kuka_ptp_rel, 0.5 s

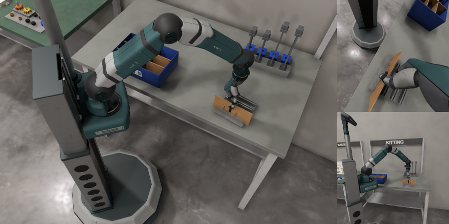R joints 4 43 85 51 -121, 626 -75 102, 29 -54 -79, -35 71 -61, 0, tips 49 47 118, 21 46 120, 5 40 64. Torso joints 666. Base. Camera 98 -779 1142, 17 57 -81, 96 -27 1

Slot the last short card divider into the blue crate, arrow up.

PTP_REL {A1 -0.01, A2 0.82, A3 0.11, A4 -0.94, A5 0.01}
GRIP(0.2)
